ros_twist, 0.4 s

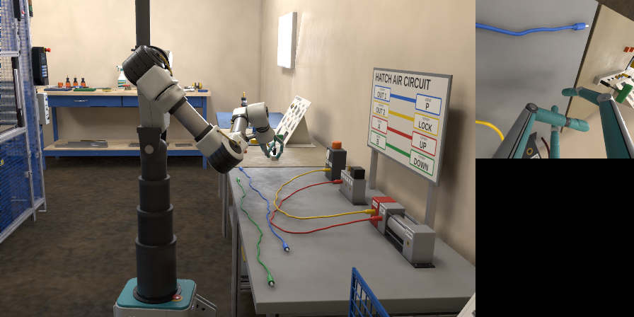R 462 299 83, 22 60 -77, 26 72 64, 53, tips 0 53 154, 19 11 200, -19 11 199. Base. Camera 402 -1666 545, -5 97 -23, 100 5 1

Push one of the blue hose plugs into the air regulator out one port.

twist: {linear: {x: -0.110, y: 0.046, z: -0.012}, angular: {x: 0.05, y: 0.01, z: 0.68}}
gripper: {position: 0.053}
thumb: {thumb_x: 0.000, thumb_y: 0.000, thumb_z: 0.000}
index: {index_x: 0.000, index_y: 0.000, index_z: 0.000}
middle: {middle_x: 0.000, middle_y: 0.000, middle_z: 0.000}
cmd_vel: {linear: {x: 0.000, y: 0.000}, angular: {z: 0.000}}
